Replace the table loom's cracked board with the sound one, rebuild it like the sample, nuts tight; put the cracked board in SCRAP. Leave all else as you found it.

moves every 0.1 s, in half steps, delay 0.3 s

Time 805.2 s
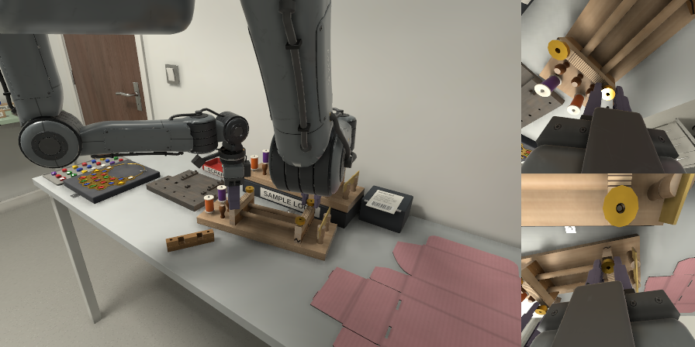C525 R535606428500600500594500465023e515539345 L481606427500600500528500404024e399546389

R503500500500390500500 L500500500500390500500
R503500500500388500500 L500500500500390500500e520498510
R503500500501388499500 L500500500500392500500
R503500500501388499500 L500500500500392500500
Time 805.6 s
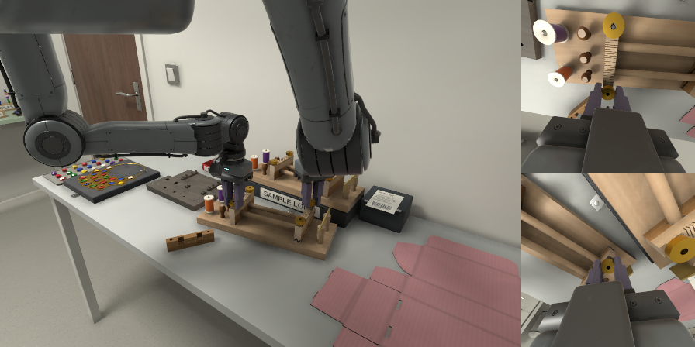C525 R535606428500600500589500546023e525534350 L481606426500600500590500457024e401546391

R503500500499390499500 L500500500500390500500
R503500500499390499500 L500500500500390500500
R503500500501388499500 L500500500500392500500e513500504
R503500500500388500500 L500500500500392500500e500500500
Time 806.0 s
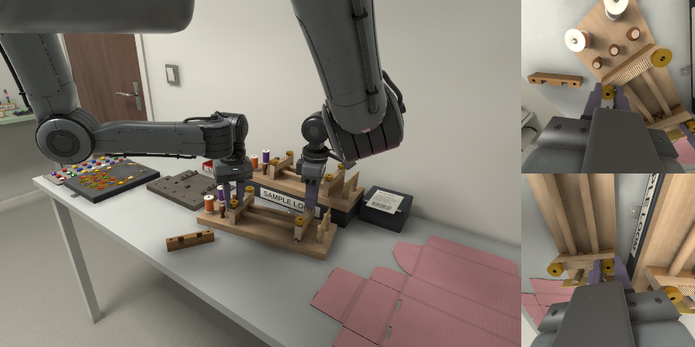C525 R535606428500600500524500597023e534528353 L481606426500600500592500538024e405546393

R503500500500388500500 L500500500500390500500e500500500
R503500500501388499500 L500500500500390500500e500500500
R503500500500390500500 L500500500500390500500e497500500
R503500500500390500500 L500500500500390500500e500500500
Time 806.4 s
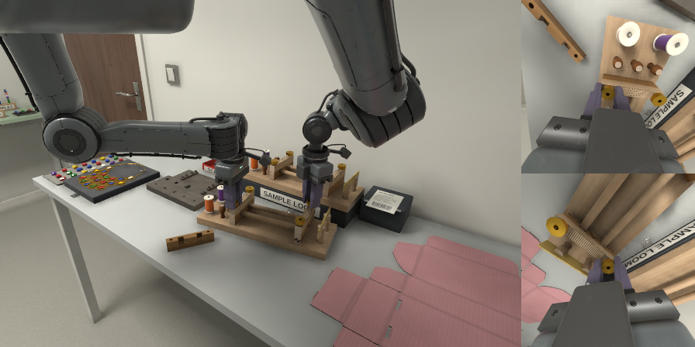C525 R535606428500600500444500583023e541522355 L481606426500600500534500594024e408545394

R503500500501396499510 L500500500500398500510e501500501
R503500500500434500500 L500500500500438500508
L500500500500478500500
hold
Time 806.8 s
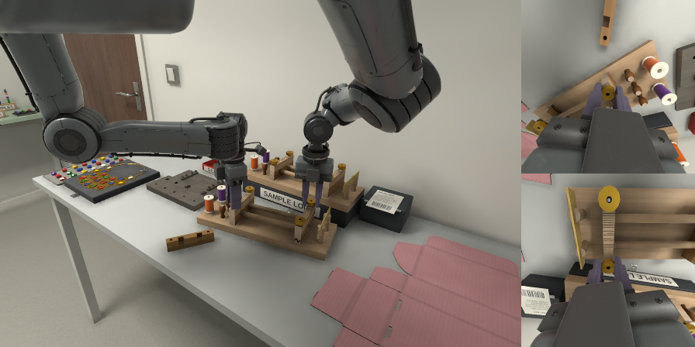C525 R535606428500600500401500515023e545518358 L481606427500600500453500588024e408545394

hold
hold
R499500499500506500500 L500500500500508500500
R500500500501546499500 L500500500500548500500
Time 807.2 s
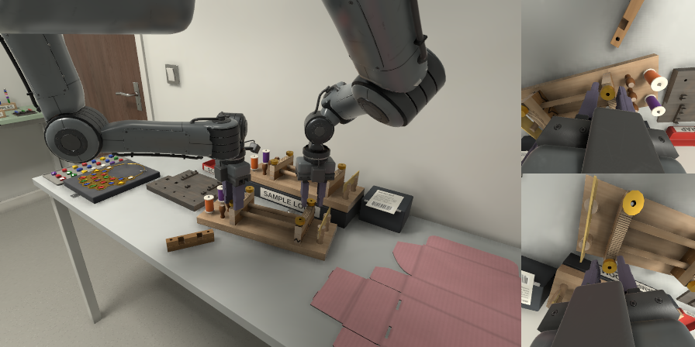C525 R535606428500600500400500496033e546516358 L481606427500600500437500578033e409545394

R500500500501588499500 L500500500500588500500
R497500500500606500500e478526488 L500500500500606500500
R499500499500610500500 L500500500500610500500
R500500500500610500500 L500500500500610500500
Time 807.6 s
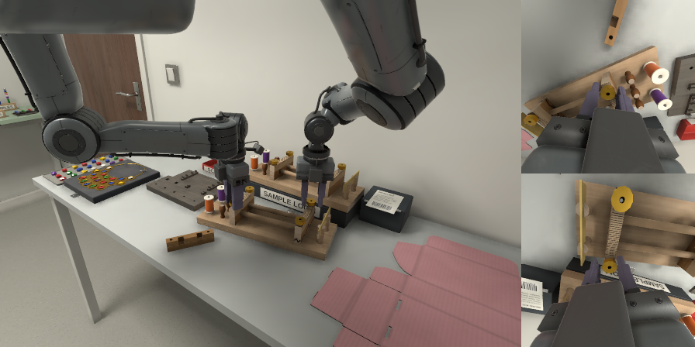C525 R535606428500600500402500520033e546517358 L482606427500600500459500591032e408545394

R500500500500608500500 L500500500499608499500
R500500500500608500500 L500500500499608499500
R500500500500610500500e470526489 L500500500501608499500
R500500500500610500500 L499500501501608499500
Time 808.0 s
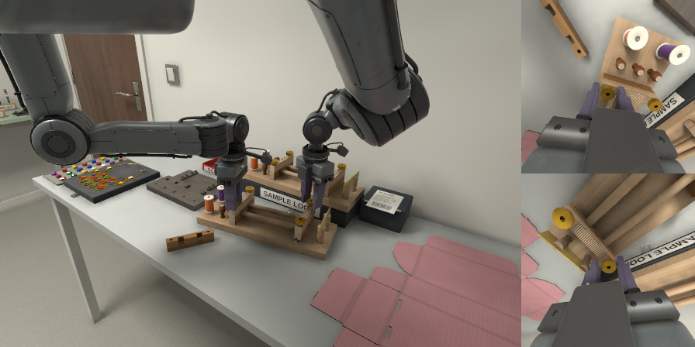C525 R535606428500600500449500586033e541522355 L481606426499600500540500592032e403546392

R499502499500610500500 L500500500500610500500
R501500501501608499500 L501500499500610500500
R501500501501608499500 L500500500500608500500
R500500500500610500500 L500500500500608500500
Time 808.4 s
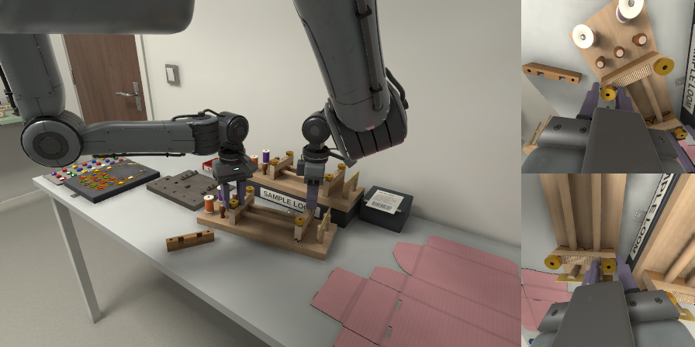C525 R535606428500600500530500595033e535527353 L481606427500600500595500532032e400546390

R497500500500610500500 L500500500500610500500
R500500500500608500500 L500500500500610500500
R500502500500608500500 L500500500499608501500
R500500500500610500500 L501500499499608501500
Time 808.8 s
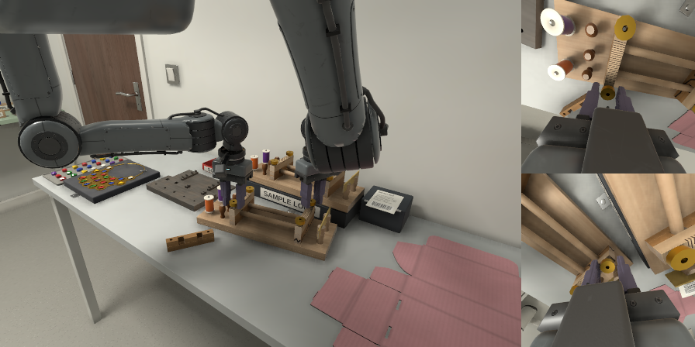C525 R535606428500600500591500541033e528532351 L481606427500600501587500451032e399546389

R500500500500608500500 L500500500500608500500
R500500500501608499500 L500500500500608500500
R500500500500608497500 L500500500500610500500
R500500500500608500500 L501498501500610500500
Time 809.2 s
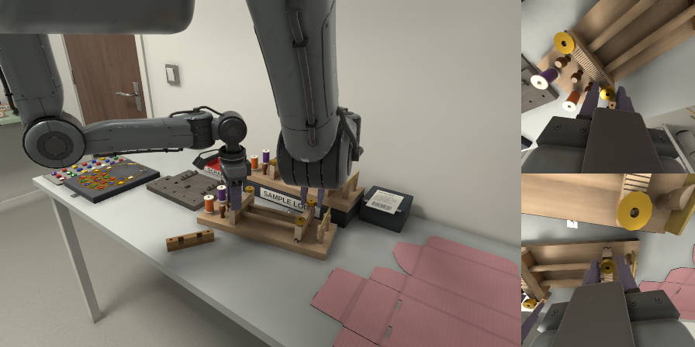C525 R535606428500600500591500459033e518537347 L481606426500600500521500402032e401546388

R500500500500608500500 L500500500500608500500e527498509
R500500500501608499500 L500500500499608501500
R500498503501608499500 L500500500500608500500
R500500500500608500500 L501500499500608500500
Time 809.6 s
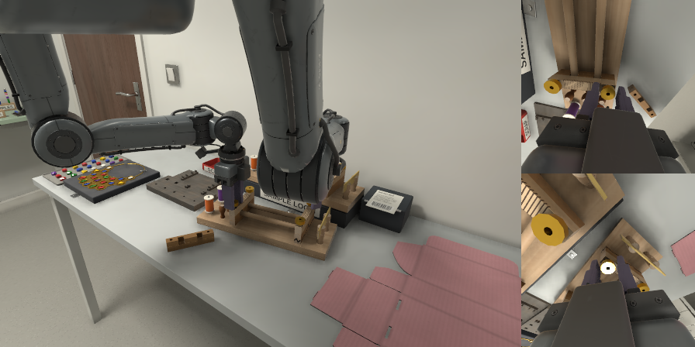C525 R535606428499600500531500405033e511540343 L481606427500600501442501419032e403546389

R500500500500608500500 L499500501499610501500e512498505
R501500501500608497500 L501500501499610501500e504498498
R500500500500608497500 L499502499500608500500e499500499
R500500500500610500500 L499500499500608500500e497502500
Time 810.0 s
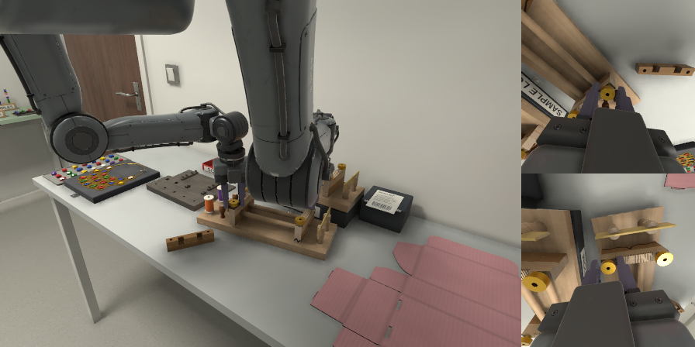C525 R535606428499600500451500413033e507541342 L481606427500600500401500489032e409546392

R500500500500610500500 L499500499500610500500e500500500
R500500500500608500500 L500500500500610500500e500500500
R500500500500600500500 L500500500500602500500e499500499
R500500500499562499500 L500500500500564500500
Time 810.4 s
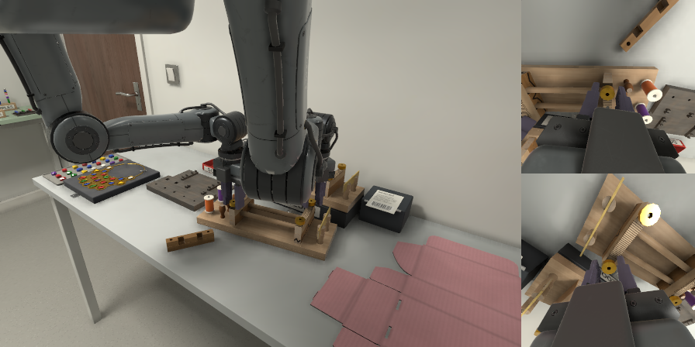C525 R535606428500600500402500479033e505541343 L481606426500600500425500566032e409545392

R500500500499520499500
hold
R500500500500500500467 L500500500500500500467
R500500500
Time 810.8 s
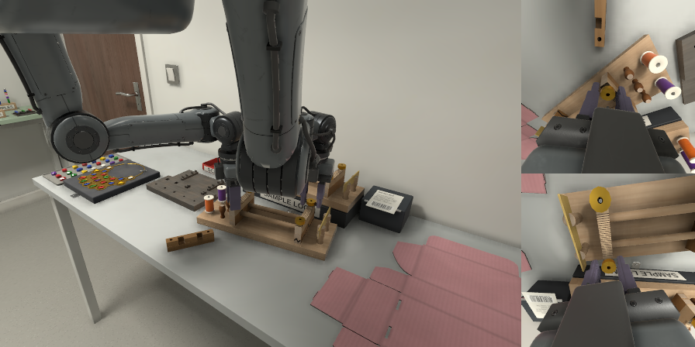C525 R535606428500600500407500537033e504540347 L481606427500600500475500597032e409545392

hold
hold
hold
hold
hold
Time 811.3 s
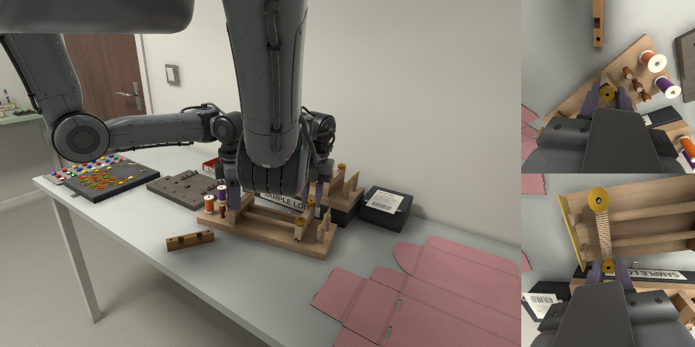C525 R535606428500600500407500537025e504540347 L481606427500600500475500597026e409545392

hold
R503500500500454500500 L500500500500454500500
R503500500500406500500 L500500500500406500500
R503500500500390500500 L500500500500390500500
R501500499500390500500 L500500500500390500500
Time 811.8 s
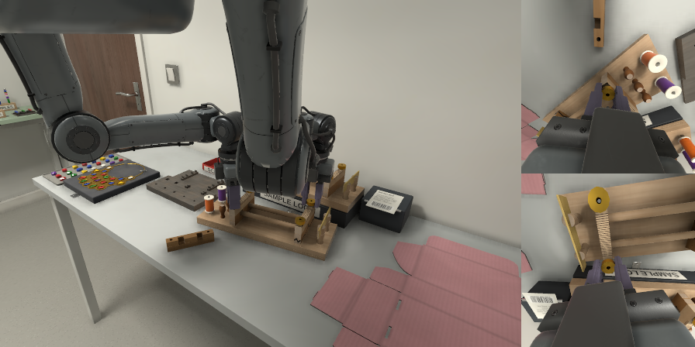C525 R535606428500600500406500533025e504540347 L481606426500600500471500596023e409545392

R501500499500390500500 L501500501500390500500
R501500499500388500500 L501500501500390500500
R501500499500388500500 L501500501500392500500
R501500499500388500500 L501498501500392500500
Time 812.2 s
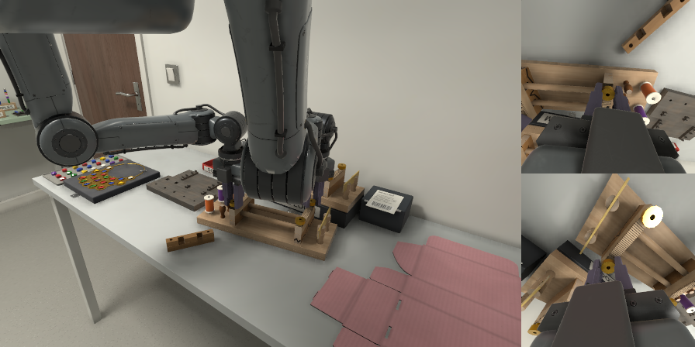C525 R535606428500600500411500454025e505541343 L481606426500600500410500543023e405546389

R501500499500388500500 L500500500500390500500
R501500499500388500500e520496505 L499500501500390500500
R501500499500390500500 L499500501500392500500
R501500499499390499500 L499500501500392500500
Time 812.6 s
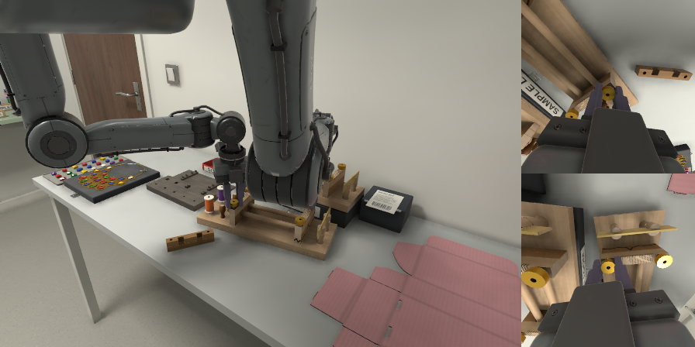C525 R535606428500600500476500403025e507541342 L482606426500600500407500462023e402546388

R503500500499388499500 L499500501500390500500
R503500500500388500500 L499500501500390500500
R503500500500388500500 L500500500500390500500
R503500500500388500500 L500500500500392500500
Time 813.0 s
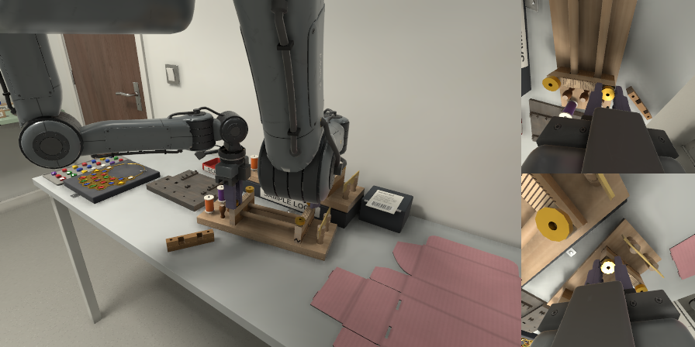C525 R535606428500600500555500417025e511540343 L482606426500600500466500406023e400546388

R503500500501388499500e545480519 L500500500500392500500
R503500500501388499500 L500500500500390500500
R503500500500390500500 L500500500500390500500
R503500500499390499500 L500500500500392500500
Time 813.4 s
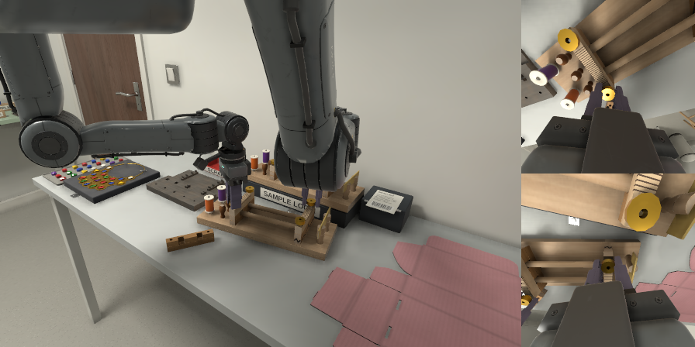C525 R535606428500600500599500486025e517537347 L482606427500600500547500412023e399546389

R503500500500388497500 L500500500500392500500e520500513
R503500500500388500500 L500500500500392500500
R503500500500388500500 L500500500500390500500
R503500500501388499500 L500500500500390500500
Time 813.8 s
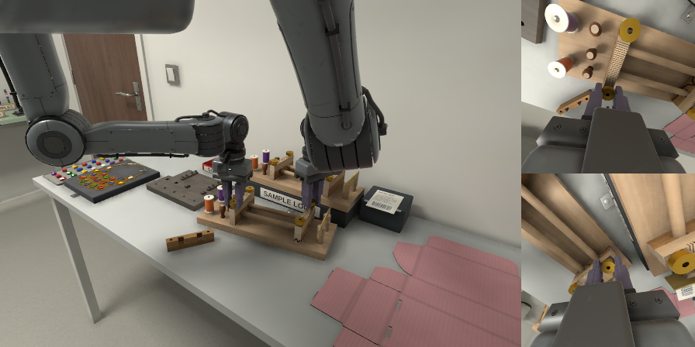C525 R535606428500600500577500564025e527532351 L481606427500600500597500476023e401546391

R503500500500390500500 L500500500500392500500
R503500500500390500500 L500500500499392499500e511498502
R503500500501388499500 L500500500500390500500e500500497
R503500500501388499500 L500500500500390500500e499500499
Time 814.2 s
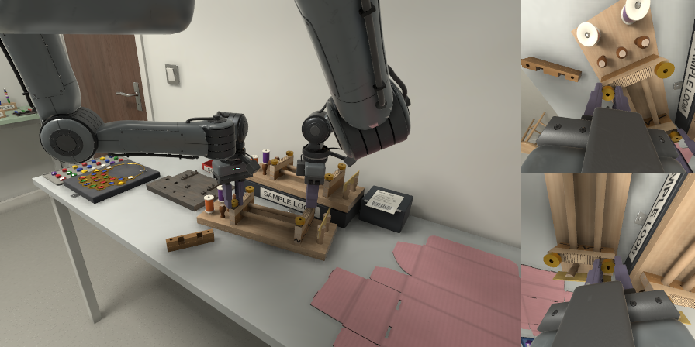C525 R535606428500600500504500600025e536527353 L481606427500600500583500556023e406546394

R501500499500388500500 L501500499500390500500e500500497
R501500499500390500500 L501498499500390500500e500500500
R501500501500390500500 L500498500500392500500e500500500
R500500500500398500500 L500500500500398500500e500500500
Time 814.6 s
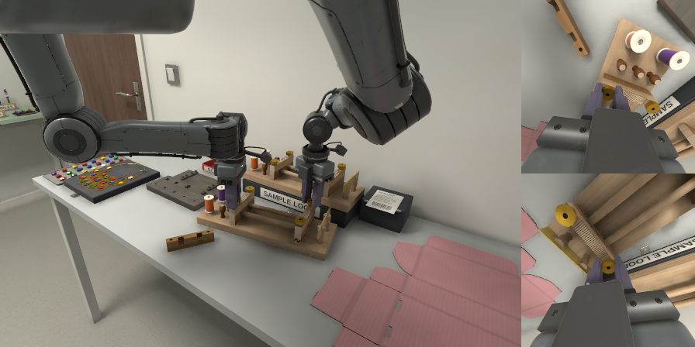C525 R535606428500600500428500569025e542521355 L481606427500600500513500599023e408545394

R501496499500438500500 L500496500500436500500
R501492499500478500500 L501494501
R501492501 L501492501
R501492501 L500492500500500500500
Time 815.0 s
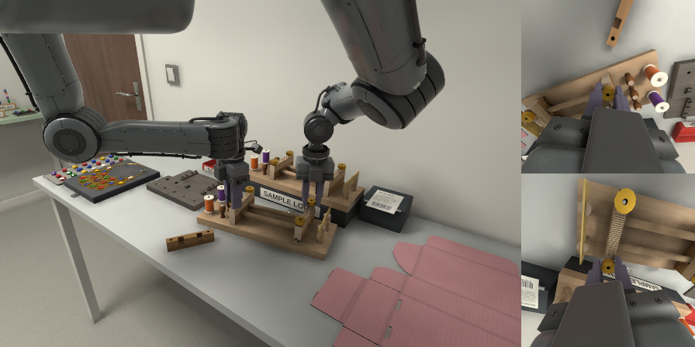C525 R535606428500600500400500500025e546516358 L481606426500600500441500581023e408545394

L500494500
hold
hold
hold
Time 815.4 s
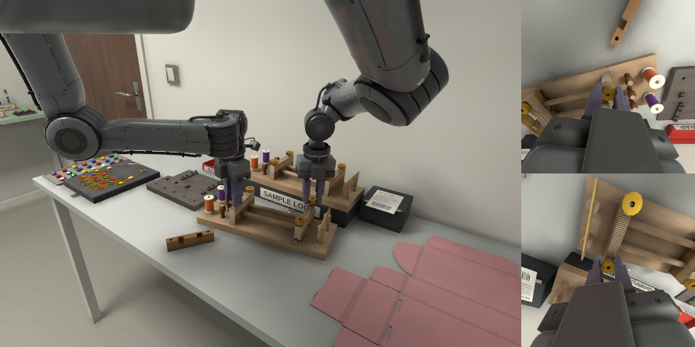C525 R535604428500600500400500496025e547515358 L481604427500600500438500578023e407545397

hold
hold
hold
R497500500
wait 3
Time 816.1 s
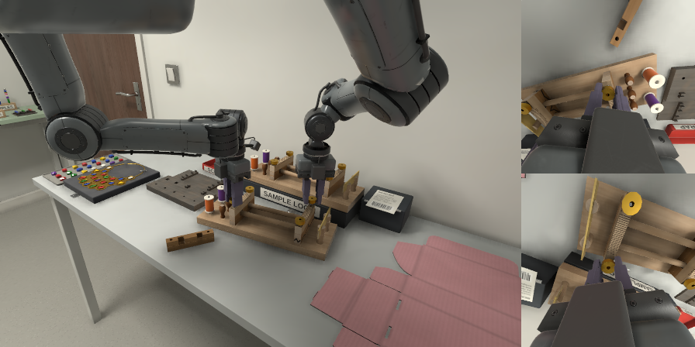C525 R535604428500600500400500496025e547515358 L481604427500600500438500578023e407545397

R501492499500514500500 L500496500500510500500
R503486497500534500500 L499490501500522500500
R511482494500560500500 L493484505500538500500
R519484488500582500500 L483480506500556500500
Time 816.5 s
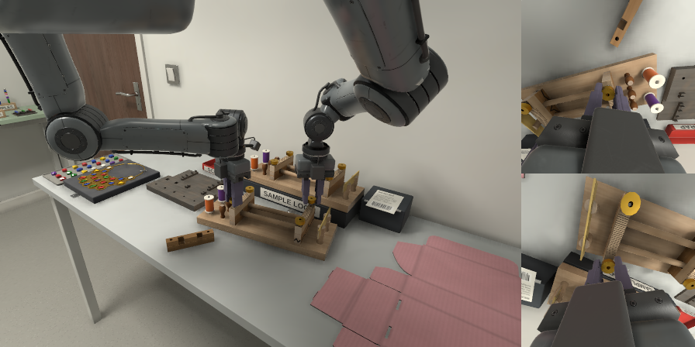C525 R535604428500600500400500497025e547515358 L481604426500600500439500579023e407545397

R530490479500592500500e513506477 L465488514500568500500
R536498473500596500500e531488477 L447496520500574500500
R538500473500596500500e544470481 L442500523500576500500
R538498473500596500500e542472481 L439500526500576500500
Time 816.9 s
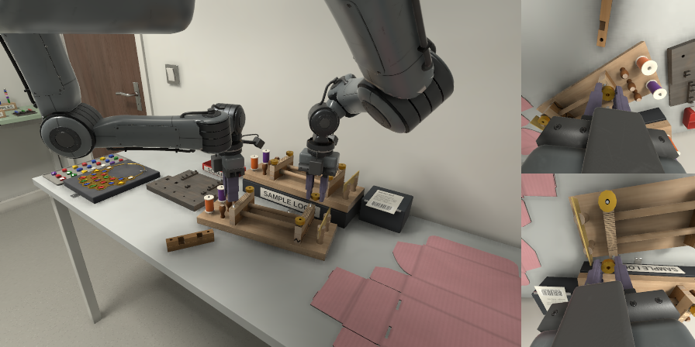C525 R538600426500600500411500546025e548517355 L479600428500600500469500595023e403545400

R538498473500598500500e533480479 L439500526500576500500
R537500471500598500500e521492473 L437500524500576500500
R538500473500598500500e520494472 L439500526500576500500
R540500471500598500500e517498472 L439500526500576500500
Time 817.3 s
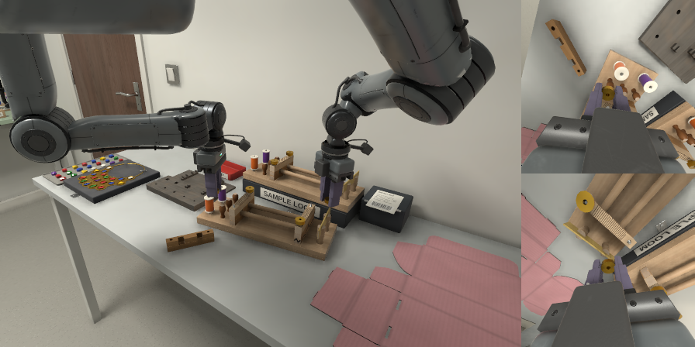C525 R546600419500600500465500594025e556513350 L466600433500600500527500596023e392545395

R540500471500596500500e517496472 L442502525500576500500
R537500471500596500500e514496472 L443504524500576500500
R537502474500598500500e509502473 L451514521500576500500
R536508476500598500500 L461528516501578501500
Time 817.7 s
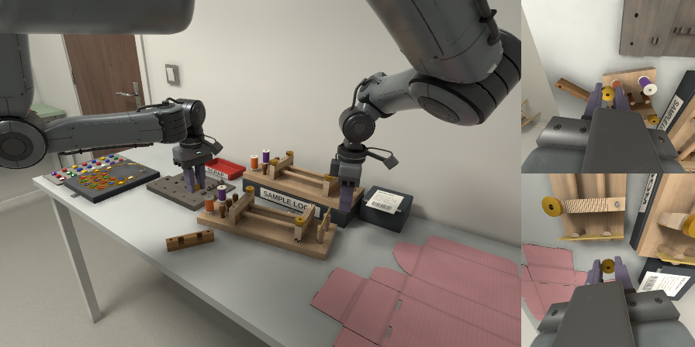C525 R555600413500600500538500592025e560511344 L452600439500600500575500566023e384545385

R531522477500596500500 L478548510503578500500
R525536482500596500500 L489562503500576500500
R515560489500598500500 L497570500500574500500
R504580498501594499500 L500570503501568499500
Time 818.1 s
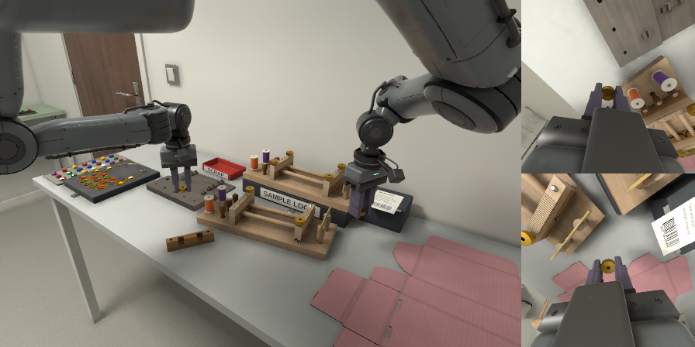C525 R562601407500600500591500542025e562512338 L442605443500600500599500512023e385544376

R497584500501574499500 L499558501500544500500
R499574499501550499500 L500544500500518500500
R501550501500526500500 L501528501
R501526501500508500511 L501516499500500500513
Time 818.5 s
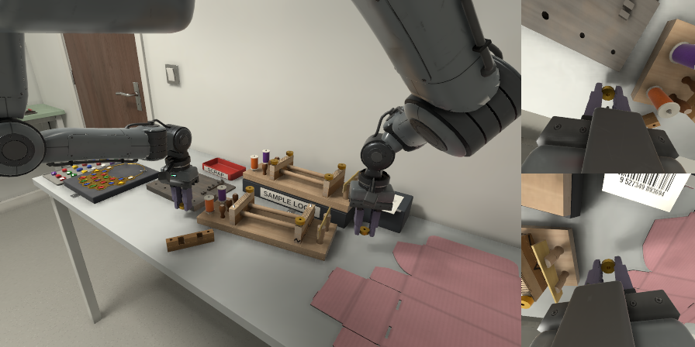C525 R565616405500600499596500473025e557518336 L442620444500600500592500461023e389544373

R501510501 L500506500
L500502500
hold
hold
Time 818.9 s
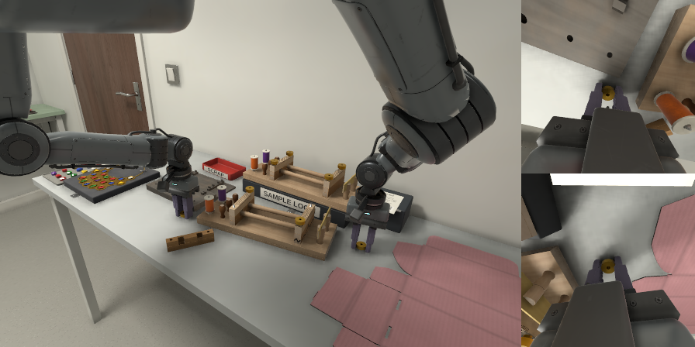C525 R565626405500600499590500457025e551522340 L442626443500600500590500457023e390544374

hold
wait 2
Re493510493
R499500501e482522487
Re475526486
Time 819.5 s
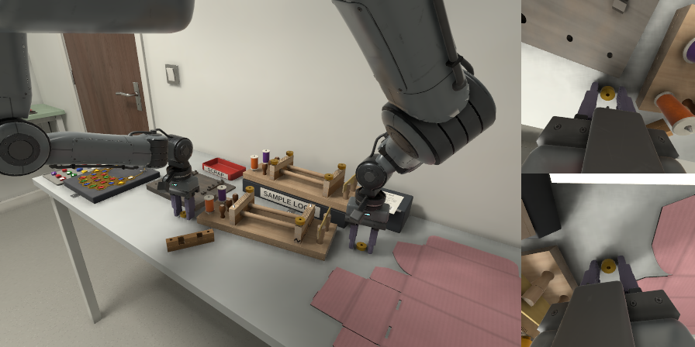C525 R565626405500600500590500457036e551522340 L442626443500600500590500457036e390544374

Re472524486
Re470524486
Re468524487
Re468524487
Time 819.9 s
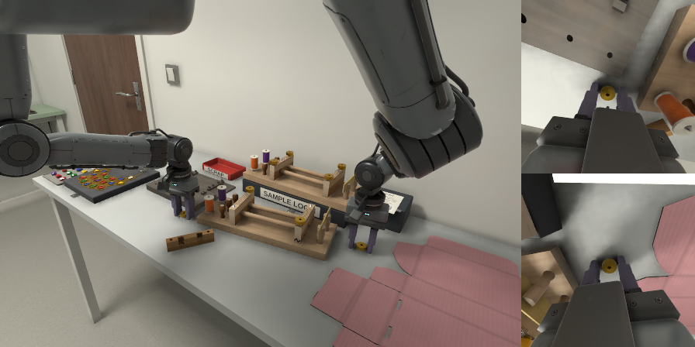C525 R565626405500600500590500457036e548526338 L442626443500600500590500457036e390544374

Re467524489
R501500501e464524489
Re464522489
Re464520492
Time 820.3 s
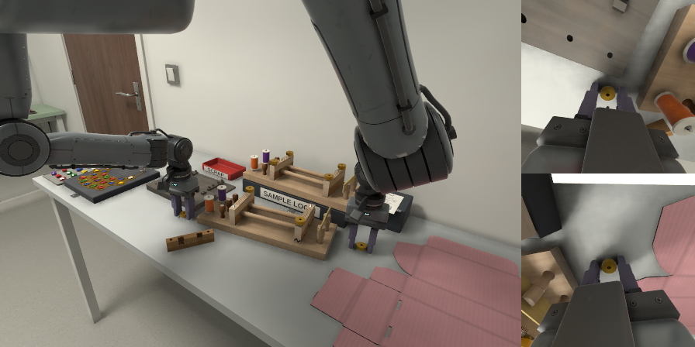C525 R565626405500600499590500457036e541531335 L442626443500600500590500457036e390544374

R501498501501500499500e454522491
Re459518492
Re464516495
R503500500e464514497
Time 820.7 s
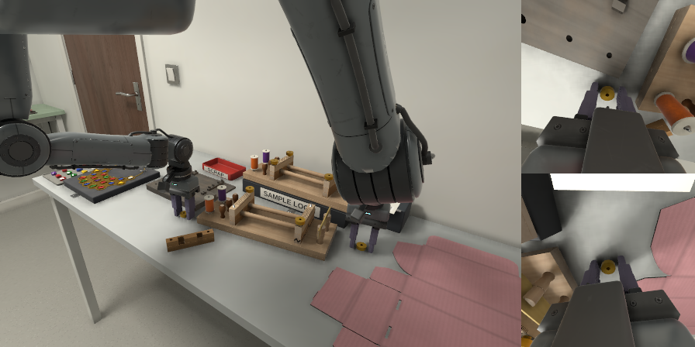C525 R565625405500600500590500457036e534536334 L442626444500600500590500457036e390544374

Re467512500
Re472510501 L500496500
R500490500 L500484500
R500476500500504500500 L500464500500508500500
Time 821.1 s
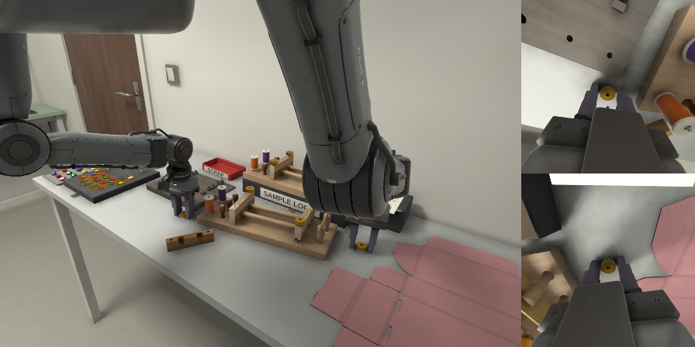C525 R565626405500600500590500457036e526539333 L442626443500600500590500457036e390544374

R500456500500518500500 L500438500500536500500
R499438501500536500500 L500418500500566500500
R499428501500556500500 L501412501500582500500
R499428501500568500500 L510420501500590500500
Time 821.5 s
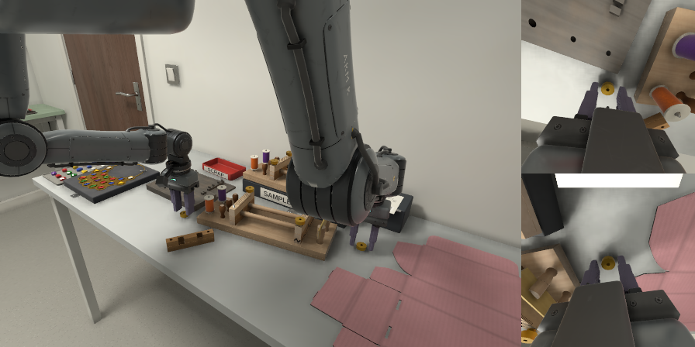C525 R565622405500600500589500454036e521541333 L442620443500600500587500451036e389544374

R494434500499574499500 L523444502500594500500
R487444499499576499500 L536468503500596500500
R475462501500576500500 L544484505499594501500
R463480502500574500500 L550494505499594501500
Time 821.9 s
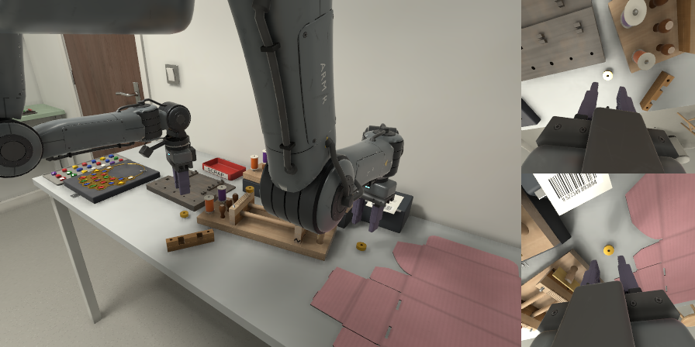C525 R565606405500600500561500420036e513543332 L443602444500600501541500409036e388544371

R456492501500574500500 L551498506500594500500
R455498499500574500500 L551500506499594499500
R453500501500574500500 L551500506499594499500
R453500501500574500500 L553498507500592500500
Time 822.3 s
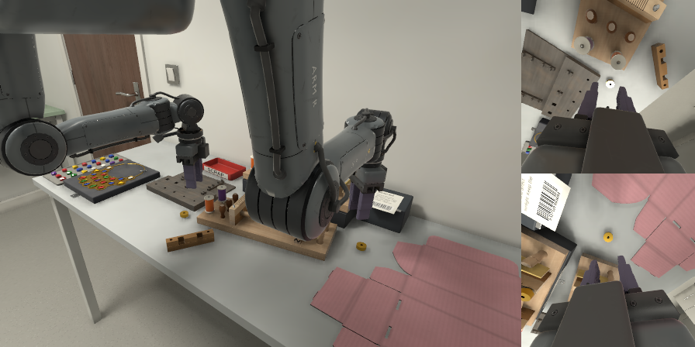C525 R558599406501600500507500400036e509544330 L453599445500600500470500405036e396545376

R453498501500574500500 L553498505500594500500
R455498499500576500500 L550498505500594500500
R455498499500576500500 L551498506500594500500
R452500499500574500500 L551498506500592500500
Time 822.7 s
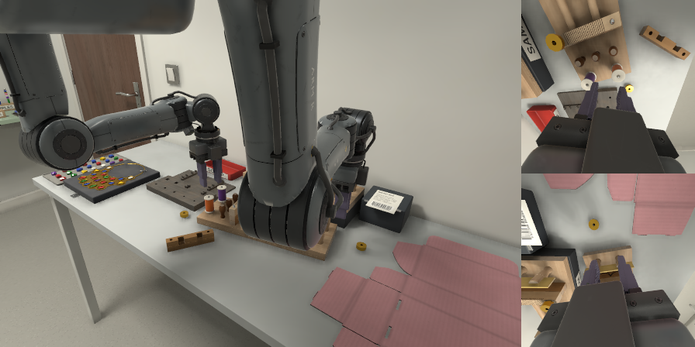C525 R548599406500600500451500413036e506545326 L465599446500600500414500448036e405546382

R452498502500574500500 L553498505499592499500
R453498501500574500500 L553498505499594499500
R453498501500574500500 L551498506500594500500
R455500499500574500500 L548498506501592499500e523490540
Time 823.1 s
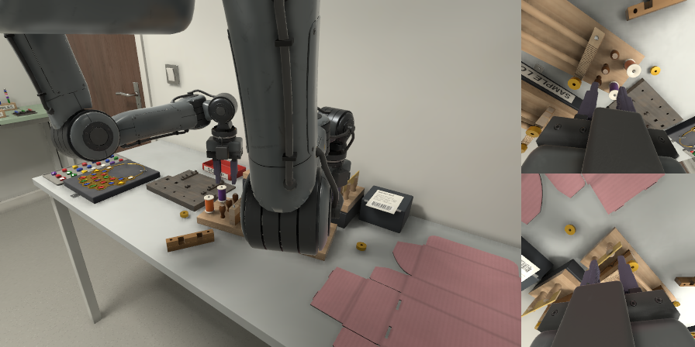C525 R537598406501600500411500453036e506545324 L476598447500600500402500518036e414545390

R462506500500570500500 L547502505500590500500e515490538
R470512500501560501500 L538506502500584500500e512490538
R485512502501544501500 L524512503499562499500e503492532
R493512502500526500500 L509516502499538499500e494496524
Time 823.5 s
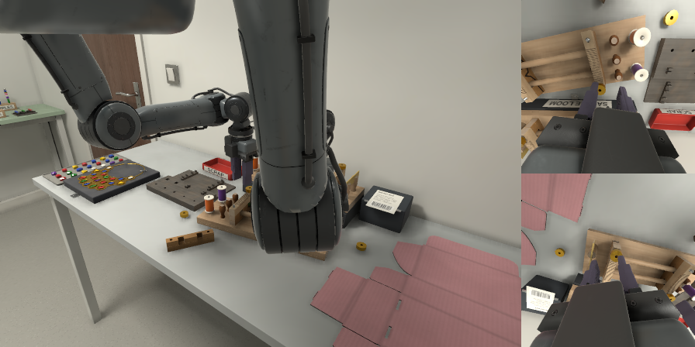C525 R527598406501600500400501508036e508545323 L487598448500600500437500578036e422542399

L501510501500518500500
R501502499499502501500 L500502500
hold
R500500500500500500500
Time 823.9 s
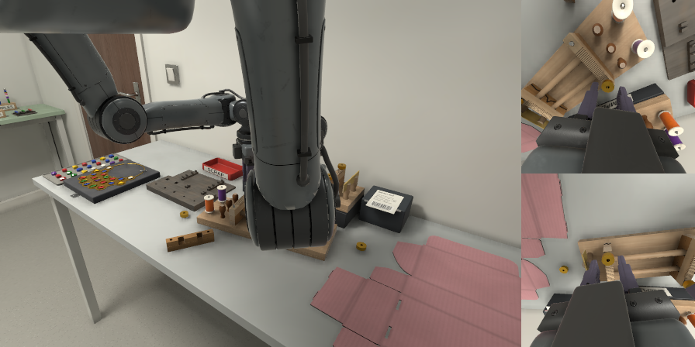C525 R524601406501600500407500537036e507545325 L491601448500600500474500597036e423540406

hold
hold
hold
R499510501 L500512500
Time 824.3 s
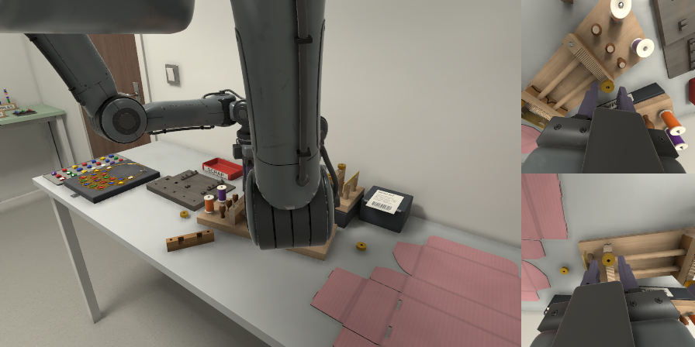C525 R524601406500600500407500537036e507545325 L492601448500600500475500597036e423540406

R499522501 L500524500500502500500
R497528500 L497526503
R499526499 L499522501
L500514500
R500504500
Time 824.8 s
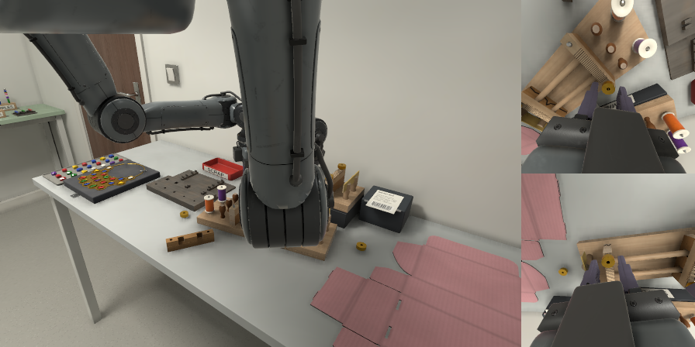C525 R524603406500600500407500537036e504545326 L492604448500600500475500597036e422540409

R501500501
R500500500500500500464 L500500500501500499464
hold
hold
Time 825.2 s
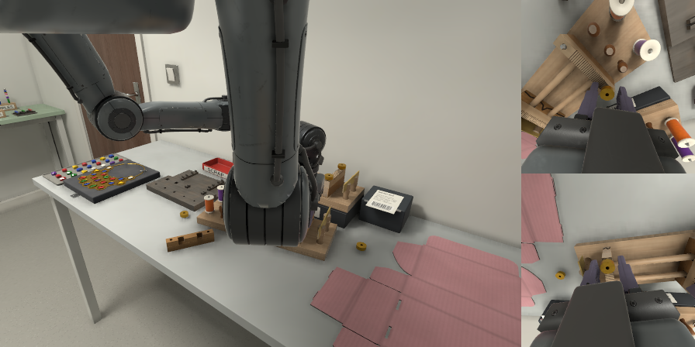C525 R524607406500600500407500537036e501545326 L492607448500600500476500597036e420540412

hold
hold
hold
hold
